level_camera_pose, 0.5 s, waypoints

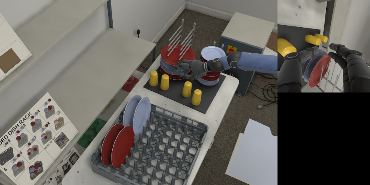R 242 1261 1272, -70 59 41, -55 -80 24, 32, tips 0 -28 176, 15 27 178, -15 27 178. Base. Camera 2219, -1 75 66, 100 1 0
R560815568430559541445420524032t500500500i500500500m500500500 B500500500

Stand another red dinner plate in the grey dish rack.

R576822587458546578478411540032
